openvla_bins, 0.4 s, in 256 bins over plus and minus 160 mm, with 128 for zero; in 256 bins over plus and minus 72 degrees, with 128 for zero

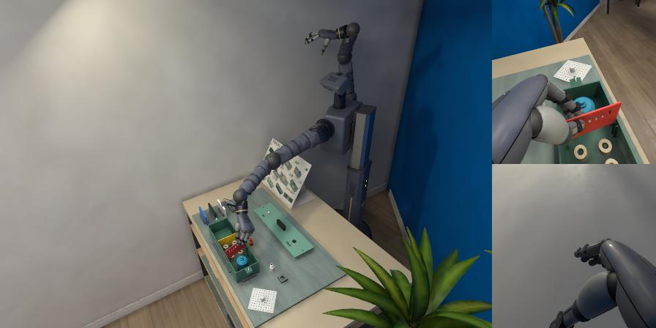R 399 -680 1733, -51 46 73, -85 -41 -33, 96, tips 15 -12 123, 21 106 124, 4 106 125, -13 107 122, -28 104 102. L -35 379 1433, -26 93 25, -55 -36 76, 0, tips 16 -39 124, 22 -53 126, 9 -52 124, -10 -43 56, -22 -42 51. Base. Camera 1219, -10 -84 -53

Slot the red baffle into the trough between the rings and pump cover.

128 128 128 128 128 128 255 128 128 128 128 128 128 128 128 128 128 128 128 128 128 128 131 133 132 127 127 130 0 128 128 128 128 128 128 128 128 128 128 128 128 128 128 128 128 128 128
